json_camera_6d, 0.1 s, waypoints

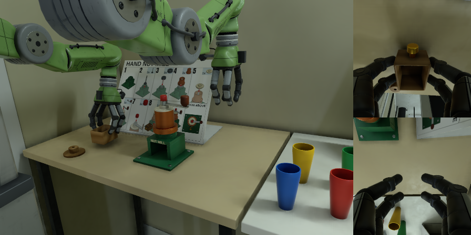R 146 -55 780, 6 95 30, 53 -28 80, 32, tips 18 -24 147, 18 24 147, -18 24 147, -18 -24 147. L -249 41 952, -6 100 7, 88 9 -47, 52, tips 18 34 147, 18 -34 146, -18 -34 147, -18 34 147. Base. Camera 1160, -6 -95 -30
{"right": {"position": [0.146, -0.055, 0.780], "rotation": [-0.847, -0.112, 0.520, 0.529, -0.281, 0.801], "gripper": 0.032, "thumb": [0.018, -0.024, 0.147], "index": [0.018, 0.024, 0.147], "middle": [-0.018, 0.024, 0.147], "ring": [-0.018, -0.024, 0.147]}, "left": {"position": [-0.249, 0.041, 0.952], "rotation": [0.470, -0.039, 0.882, 0.881, 0.086, -0.465], "gripper": 0.052, "thumb": [0.018, 0.034, 0.147], "index": [0.018, -0.034, 0.146], "middle": [-0.018, -0.034, 0.147], "ring": [-0.018, 0.034, 0.147]}, "base": [0.000, 0.000, 0.000]}

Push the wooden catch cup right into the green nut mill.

{"right": {"position": [0.146, -0.055, 0.780], "rotation": [-0.847, -0.112, 0.520, 0.529, -0.282, 0.801], "gripper": 0.032, "thumb": [0.018, -0.023, 0.147], "index": [0.018, 0.024, 0.147], "middle": [-0.018, 0.024, 0.147], "ring": [-0.018, -0.023, 0.147]}, "left": {"position": [-0.234, 0.053, 0.914], "rotation": [0.827, 0.037, 0.562, 0.542, 0.217, -0.812], "gripper": 0.037, "thumb": [0.018, 0.020, 0.144], "index": [0.018, -0.014, 0.141], "middle": [-0.018, -0.013, 0.142], "ring": [-0.018, 0.013, 0.142]}, "base": [0.000, 0.000, 0.000]}
